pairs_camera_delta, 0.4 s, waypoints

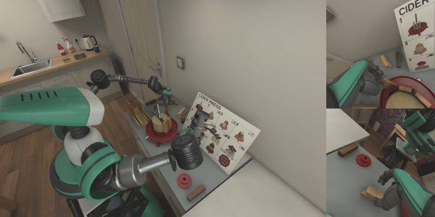R 153 236 874, 12 76 64, -84 42 -35, 44, tips 15 18 124, 24 76 125, 6 76 125, -10 40 66, -21 38 59. L 29 -19 1034, 6 88 46, -64 39 -66, 6, tips 14 -37 124, 24 -58 125, 6 -58 125, -11 -43 56, -22 -42 51. Base. Camera 831, -11 -76 -64

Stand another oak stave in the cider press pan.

R: position x=+0 y=+0 z=+0 thumb thumb_x=+0 thumb_y=+0 thumb_z=+0 index index_x=+0 index_y=+0 index_z=+0 middle middle_x=+0 middle_y=+0 middle_z=+0 ring ring_x=+0 ring_y=+0 ring_z=-1 little little_x=+0 little_y=+0 little_z=+0 | L: position x=-4 y=+7 z=-8 rotation rx=+4.9 ry=+0.9 rz=-1.3 grip=-6 thumb thumb_x=+2 thumb_y=-19 thumb_z=-7 index index_x=-2 index_y=+9 index_z=-3 middle middle_x=-1 middle_y=+8 middle_z=-4 ring ring_x=+0 ring_y=+0 ring_z=+0 little little_x=+0 little_y=+0 little_z=+0 | base forward=+0 left=+0 turn_left=+0.0
